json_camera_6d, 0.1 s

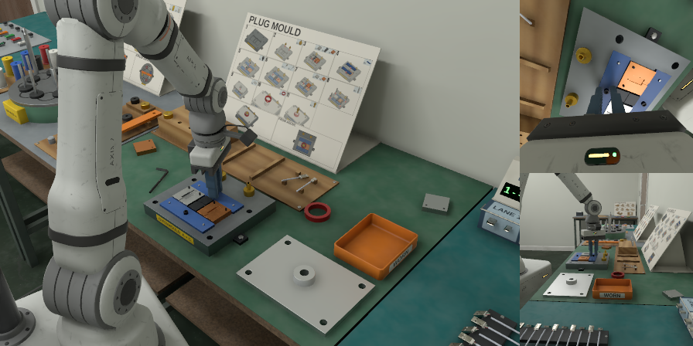R -95 35 1163, 4 83 56, -29 55 -79, 14. Camera 729, -4 -83 -56
{"arm": {"position": [-0.095, 0.035, 1.163], "rotation": [0.957, 0.129, -0.259, -0.287, 0.546, -0.787], "gripper": 0.014}}

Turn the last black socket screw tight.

{"arm": {"position": [-0.095, 0.035, 1.163], "rotation": [0.983, -0.134, 0.126, 0.179, 0.545, -0.819], "gripper": 0.014}}
